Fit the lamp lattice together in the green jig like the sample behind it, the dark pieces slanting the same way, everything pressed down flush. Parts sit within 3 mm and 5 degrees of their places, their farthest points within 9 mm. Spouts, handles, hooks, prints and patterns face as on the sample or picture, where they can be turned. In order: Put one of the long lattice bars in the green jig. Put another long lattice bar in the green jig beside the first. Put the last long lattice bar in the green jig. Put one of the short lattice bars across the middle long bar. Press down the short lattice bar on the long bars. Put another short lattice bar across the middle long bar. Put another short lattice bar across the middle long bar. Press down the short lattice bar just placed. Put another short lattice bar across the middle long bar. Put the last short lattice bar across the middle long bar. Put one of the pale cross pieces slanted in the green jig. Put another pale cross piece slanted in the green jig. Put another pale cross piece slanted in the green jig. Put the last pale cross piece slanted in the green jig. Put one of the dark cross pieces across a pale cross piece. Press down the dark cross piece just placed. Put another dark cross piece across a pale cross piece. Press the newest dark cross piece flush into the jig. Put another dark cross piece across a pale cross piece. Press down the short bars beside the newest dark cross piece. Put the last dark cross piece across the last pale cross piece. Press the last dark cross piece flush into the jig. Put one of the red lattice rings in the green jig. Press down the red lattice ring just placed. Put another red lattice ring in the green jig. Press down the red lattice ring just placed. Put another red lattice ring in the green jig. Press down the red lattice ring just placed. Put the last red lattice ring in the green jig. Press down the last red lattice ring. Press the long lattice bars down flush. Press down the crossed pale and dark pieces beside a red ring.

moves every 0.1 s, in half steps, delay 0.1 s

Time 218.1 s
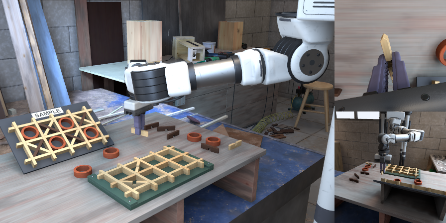C518 R473620538500600500446500416008e486553449

R559500428500462498500
R559502428500462498500
R559504430498464498500
R558506432498464500500e524512435
R549508440498468500500e525518441
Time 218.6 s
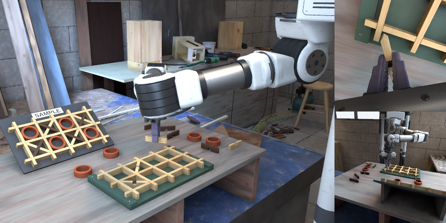C518 R490620519499600501479500402008e492555426

R541512451500474500500
R527516468500484498500
R515518482500492498500
R505512493
R502506498
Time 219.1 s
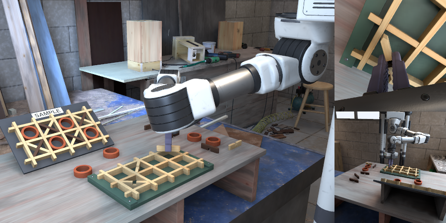C518 R497623510500600501495501400008e496558419

hold
hold
R498502500500498500500
R498506500
R500508500
R500510500
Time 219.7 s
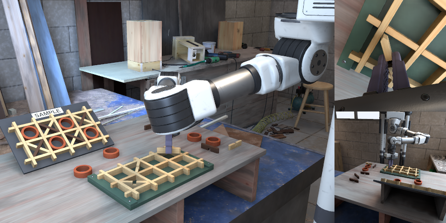C518 R497625509500600501496501400008e496559419

R500514500
R500518500
R500522500
R500526500
R500528500
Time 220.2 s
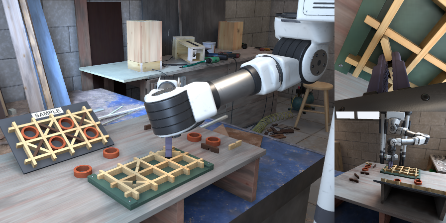C518 R497629509500600501496501400008e496561419

R500528500
R500524500
hold
hold
R500514500
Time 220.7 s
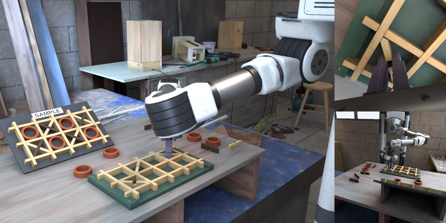C518 R497630509499600501496501400008e496561419

R500504500498500500510
R500500500498500500508
R500500500500500500500
hold
hold
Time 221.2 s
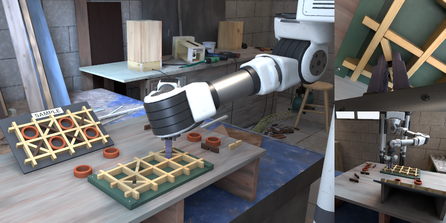C518 R497630509499600500496500400008e496561419

hold
hold
hold
R500478500e500498498
R506458503500498500500
R536454517500488500500
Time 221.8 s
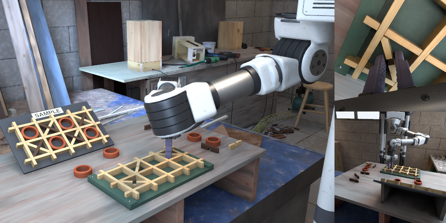C518 R497627509499600500496500400016e496560419

R570466534500476500506
R594480548500466500500e481524562
R604492552498462500500e481536576
R608498552498460498500e485542589
R608500552500460500500e490542596
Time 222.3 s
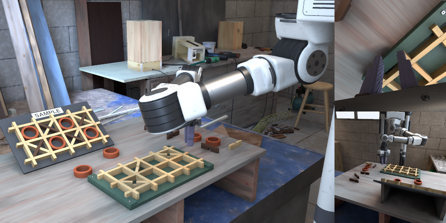C518 R517621519499600500521500402022e492563430

R606500552500460500500e495544600
R606502552500462500500e494522612
R605504554500462500500e496506623
R606506552500462500500e506510622
R594512546500464498500e512502611
